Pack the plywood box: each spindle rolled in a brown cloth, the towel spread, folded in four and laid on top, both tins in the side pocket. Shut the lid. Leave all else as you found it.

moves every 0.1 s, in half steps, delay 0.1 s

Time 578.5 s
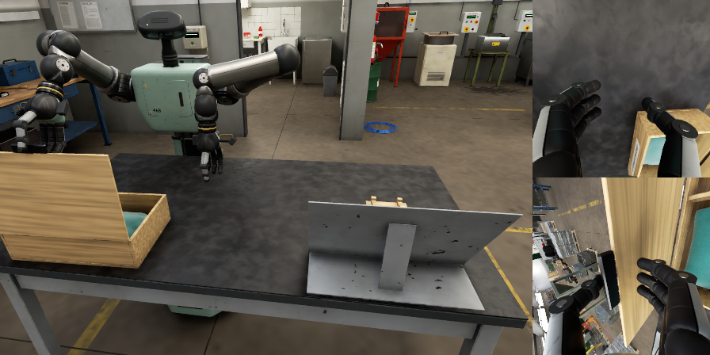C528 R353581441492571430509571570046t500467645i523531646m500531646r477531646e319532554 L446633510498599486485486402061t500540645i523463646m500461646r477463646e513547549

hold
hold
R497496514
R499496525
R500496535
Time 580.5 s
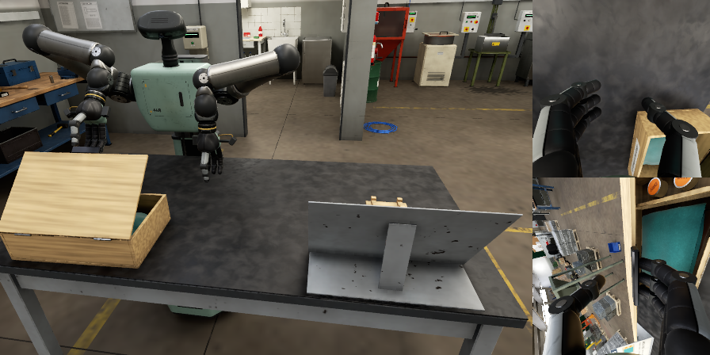C528 R359598485491567427508574567047t500467645i523531646m500531647r477532647e301527566 L446633510498599486485486402061t500540645i523463646m500461646r477463646e513547549

R503548535499502499500
R502550531497500500500m500499500
R502548526
R502544523e520500489
R502542520r500498500e528488495
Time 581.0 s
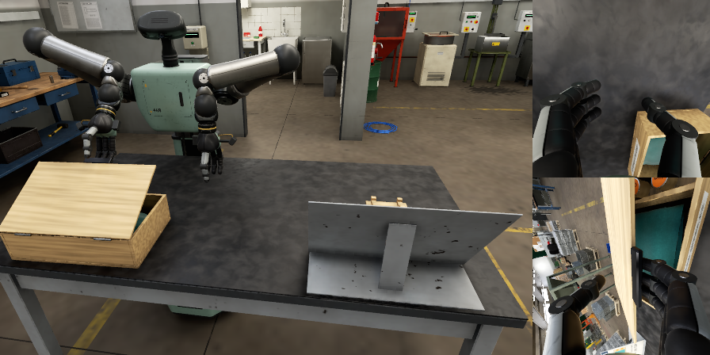C528 R360611493491567426508575566047t500467645i523532647m500532647r477532647e304529562 L446634510498599486485486402061t500540645i523463646m500461646r477463646e513547549

R501538518497500500500i500499500e526494492
R500530514m500498500
R500526511
R500520508
R498514507
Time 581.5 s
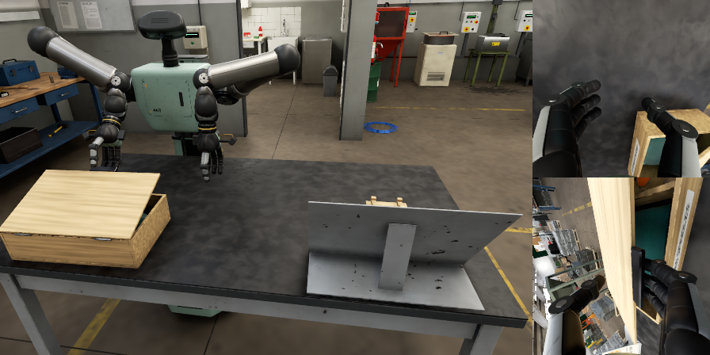C528 R360620496492566425508576565046t500467645i523531647m500531647r477531647e308529560 L446633510498599486485486402061t500540645i523463646m500461646r477463646e513547549

R498506504r500498500
Ri500499500
hold
hold
R500506506
R498514510m500498500
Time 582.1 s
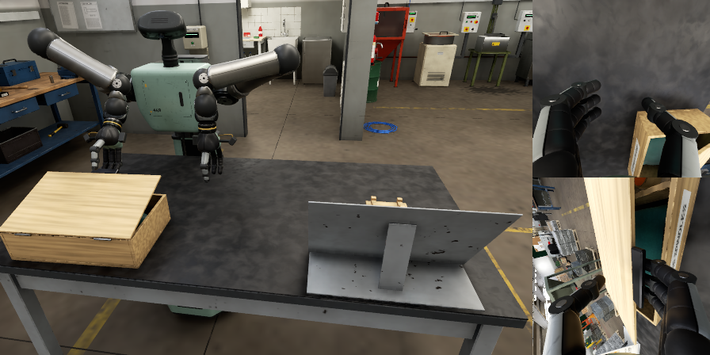C528 R360621496492566425508575565046t500467645i523531647m500531647r477531647e309530559 L446633510498599486485486402061t500540645i523463646m500461646r477463646e513547549

R500522511r500498499
R501526513r500498499
R500528514499502501500
R500528514
R500528514499500499500
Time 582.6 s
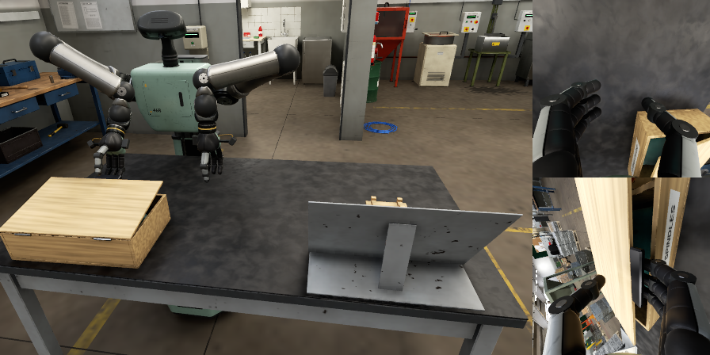C528 R360629499490565425508576564046t500467645i523531647m500530647r477531646e313533555 L446634510498599486485486402061t500540645i523463646m500461646r477463646e513547549

R500526511
R500522508
R500518506m500500499
R498514504
R498510504499500501500
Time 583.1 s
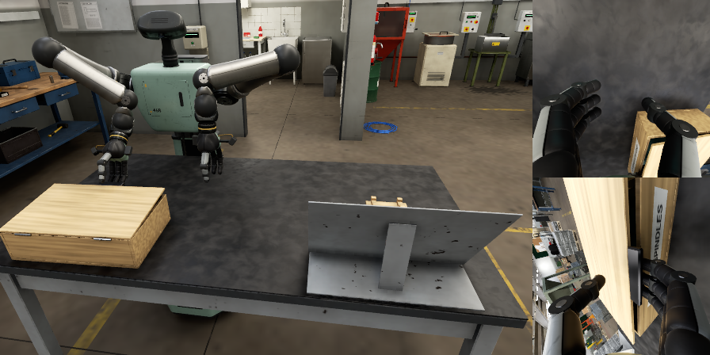C528 R361635500491565424508576564046t500467645i523531647m500531646r477531646e315537551 L446634510498599486485486402061t500540645i523463646m500461646r477463646e513547549

R498508504
R500506503r500499500
R499506501e501502499
R497504503
R498504504m500499500
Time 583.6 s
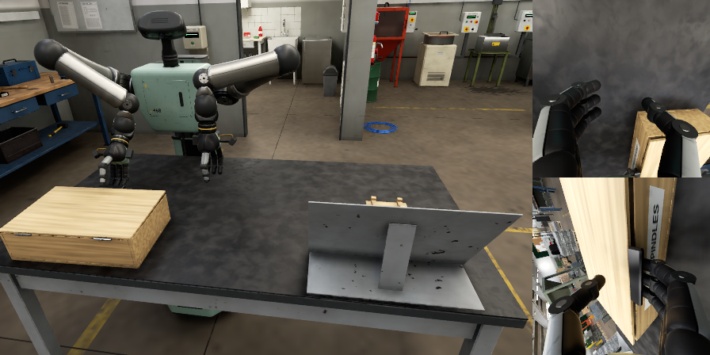C528 R361637500491564424507577564046t500467645i523531647m500531646r477531647e317538550 L446634510498599486485486402061t500540645i523463646m500461646r477463646e513547549

R498506504
R499506501m500499501
R499504501
Ri500501500
Ri500501500
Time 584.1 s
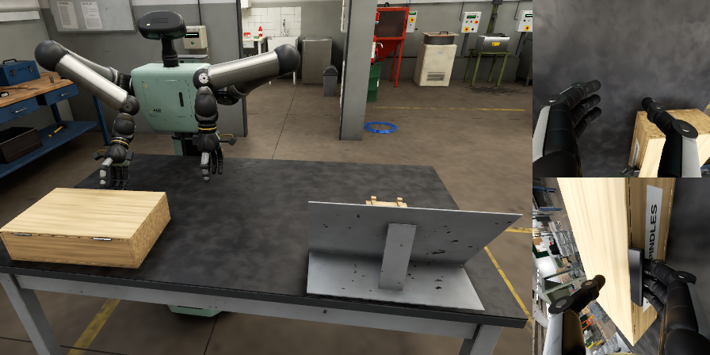C528 R361639500491564424507577564046t500467645i523531647m500530647r477531647e317539549 L446633510498599486485486402061t500540645i523463646m500461646r477463646e513547549

Ri500501500m500500499r500499500
Ri500499500r500500501
R498500504t500498500i500501500m500503500r500502500 Lt500502500i500498500m500499500r500498500
R500498511501500499500t500495500i500505500m500506500r500506500 Lt500505500i500494500m500495500r500494500
R501498518504500499500t500491500i500509500m500509500r500509499 Lt500508500i500491500m500492500r500491500
R502496526510500499500t500489500i500511500m500511500r500511500 Lt500511500i500489500m500489500r500489500
R502492531513500499500t500488500i500512500m500512500r500512500 Lt500512500i500488500m500488500r500488500
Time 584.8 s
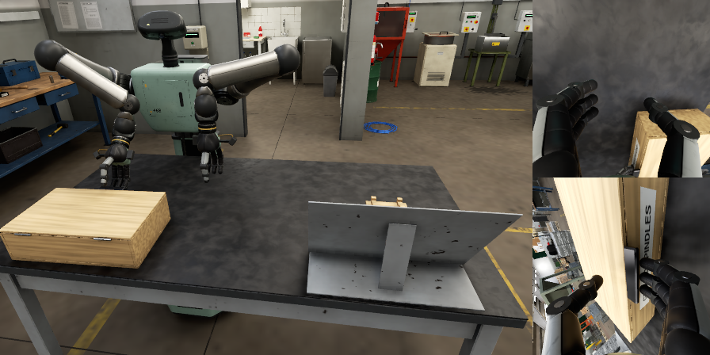C528 R361639503491567426508574567060t500461645i523538647m500538647r477538647e316538550 L446634510498599486485486402074t500546645i523455646m500455647r477455646e513547549

R502486534516500499500t500487500i500512500m500512500r500512500 Lt500513500i500488500m500488500r500488500
R502484534520500498500t500487500i500512500m500512500r500512500 Lt500513500i500488500m500488500r500488500
R500480533524500497500t500487500i500512500m500512500r500512500 Lt500513500i500488500m500488500r500488500
R499474534524500497500t500487500i500512500m500512500r500512500 Lt500513500i500488500m500488500r500488500
R496470534524500497500t500488500i500512500m500512500r500512500 Lt500510500i500488500m500489500r500488500
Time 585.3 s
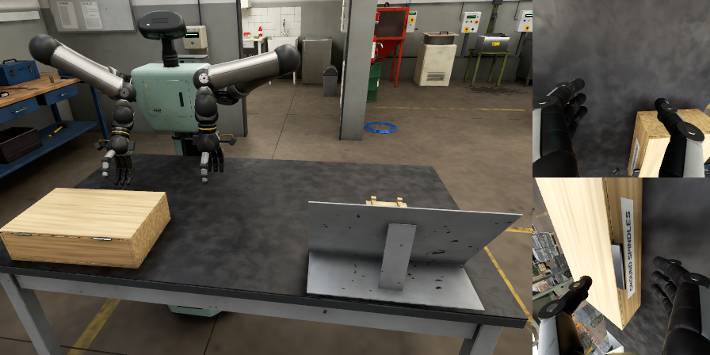C528 R362635512493580440510560579095t500443645i523556647m500556647r477556647e309533556 L446634510498599486485486402110t500564646i523437647m500436647r477437647e513547549

R492466532527500497500t500488501i500512500m500512500r500512500e458480537 Lt500510500i500490500m500490500r500490500
R483462532527500497500t500489501i500511500m500511500r500511500 Lr500493500
R478460535526498498500t500489500i500509500m500508500r500510499 Lt500506499i500497500m500497500r500497500
R473460533526500498500t500493500i500507500m500507500
R472460532524500497500t500494499m500504500
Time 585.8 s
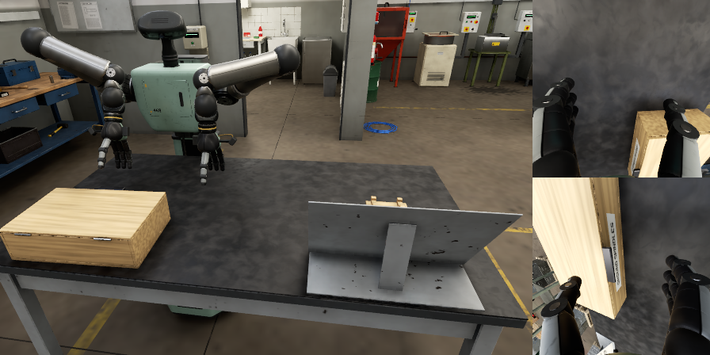C528 R357625521495592461511539591126t500428646i523573647m500572647r477572646e297529567 L446633510498599486485486402126t500574645i523426646m500426647r477426646e513547549

R476464528521500496500
R479472525518500499500
R485478519514500498500
R491484511510500499500
R494492505
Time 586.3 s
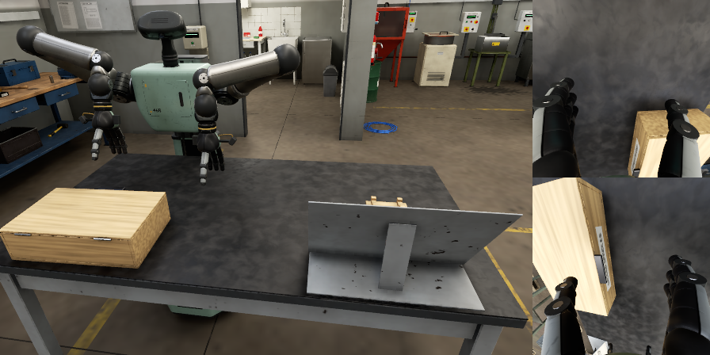C528 R353618527498597476512525596126t500424645i523575647m500574647r477573646e290528574 L446633510498599486485486402126t500576644i523426646m500426647r477426646e513547549

hold
hold
hold
hold
hold
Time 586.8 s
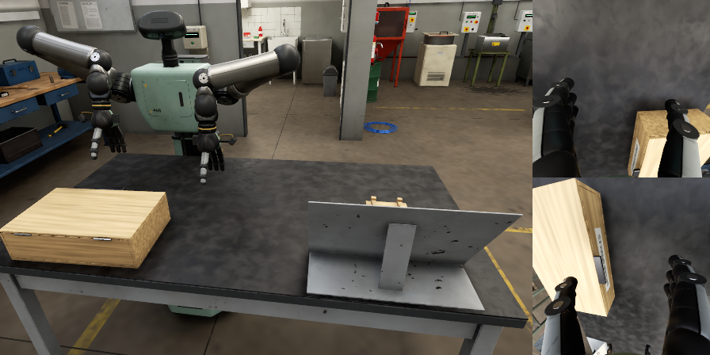C528 R353618527497597476512524596126t500424645i523575647m500574647r477573646e290528574 L446633510498599486485486402126t500576644i523426646m500426647r477426646e513547549

hold
R499500501
hold
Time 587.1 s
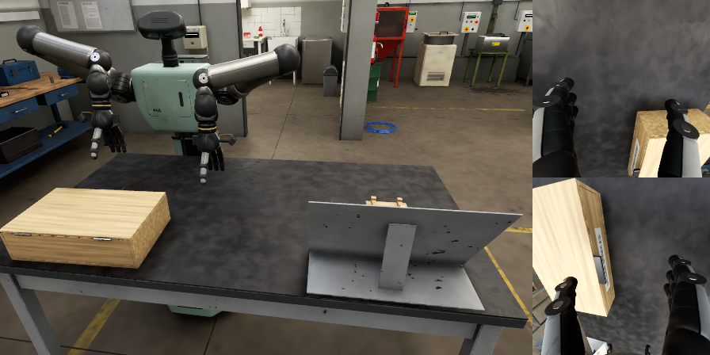C528 R353618527497597476512524596126t500424645i523575647m500574647r477573646e290528573 L446633510498599486485486402126t500576644i523426646m500426647r477426646e513547549

hold
hold
R500498503
done
